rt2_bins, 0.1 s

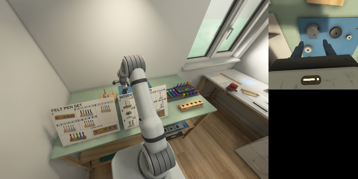R 660 10 106, 0 -5 -100, 100 -1 0, 59. Base. Camera 3 124 755, 70 -23 -68, -31 -95 0

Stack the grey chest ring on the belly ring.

0 122 113 120 137 126 113 125 128 128 128
